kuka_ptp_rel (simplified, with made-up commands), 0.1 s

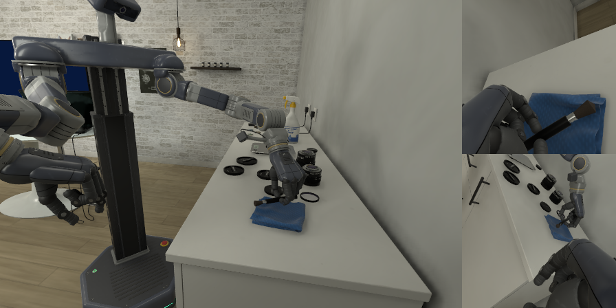R joints -1 78 46 31 1 -115 -101, 619 -166 119, -1 18 -98, -7 98 18, 13, tips 15 27 124, 15 67 126, 7 44 74, -10 40 66, -22 39 60. L joints 40 76 -82 55 74 -51 -1, 688 269 34, 2 0 -100, -96 28 -2, 1, tips 18 -34 106, 19 -57 108, 6 -44 65, -10 -42 57, -22 -42 52. Torso joints 548. Camera 1041 -164 346, -77 56 -31, 58 81 3

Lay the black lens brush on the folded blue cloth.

R: GRIP(12.7)
L: PTP_REL {A1 -0.11, A2 -0.49, A3 0.01, A4 -0.49, A5 -0.10, A6 0.41, A7 -0.47}
L: GRIP(0.0)
